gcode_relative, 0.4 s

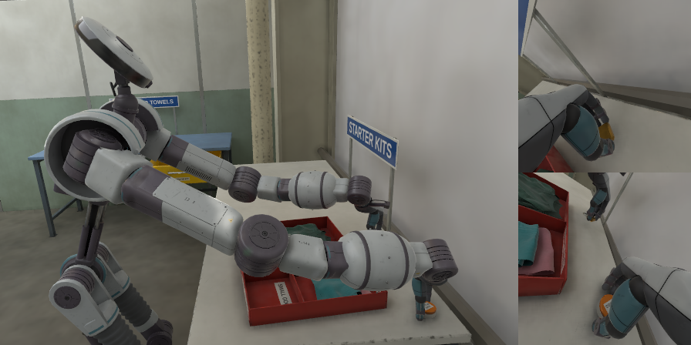R 925 -295 824, 0 1 -100, 54 84 1, 66, tips 21 15 153, 30 100 155, 5 102 155. L 939 87 861, 1 0 -100, -65 -76 0, 35, tips 21 -28 153, 29 -84 154, 5 -83 155. Base. Camera 371 -1162 1539, 10 95 -29, 99 -12 -4

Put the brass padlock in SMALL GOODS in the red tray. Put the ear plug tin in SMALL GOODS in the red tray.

T1 G91 G1 X4.1 Y-4.9 Z-0.1 A0.0 B0.0 C0.0 S66.1
T2 G91 G1 X0.0 Y0.0 Z0.0 A0.0 B0.0 C0.0 S19.9
